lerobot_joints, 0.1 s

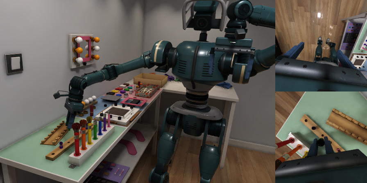R joints 39 60 -39 81 59 -78 37, 516 -479 112, 24 -10 -96, -44 -90 -1, 22. L joints 133 43 -102 107 -56 98 -117, 379 173 438, 0 0 -100, 0 -100 0, 110. Torso joints 459. Base. Camera 1166 226 556, -85 -45 -27, -48 88 5
{"right_j1.pos": 39.4, "right_j2.pos": 60.3, "right_j3.pos": -39.0, "right_j4.pos": 81.2, "right_j5.pos": 58.6, "right_j6.pos": -77.9, "right_j7.pos": 36.9, "right_grip.pos": 20, "left_j1.pos": 132.7, "left_j2.pos": 43.3, "left_j3.pos": -102.5, "left_j4.pos": 106.9, "left_j5.pos": -55.7, "left_j6.pos": 98.0, "left_j7.pos": -117.3, "left_grip.pos": 100, "t1.pos": 459.0, "forward.pos": 0.0, "left.pos": 0.0, "turn_left.pos": 0.0}

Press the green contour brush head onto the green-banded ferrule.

{"right_j1.pos": 38.6, "right_j2.pos": 65.0, "right_j3.pos": -37.0, "right_j4.pos": 92.0, "right_j5.pos": 61.1, "right_j6.pos": -81.5, "right_j7.pos": 39.2, "right_grip.pos": 0, "left_j1.pos": 132.7, "left_j2.pos": 43.4, "left_j3.pos": -102.4, "left_j4.pos": 106.9, "left_j5.pos": -55.7, "left_j6.pos": 98.0, "left_j7.pos": -117.3, "left_grip.pos": 100, "t1.pos": 458.9, "forward.pos": -0.1, "left.pos": 0.0, "turn_left.pos": 0.0}
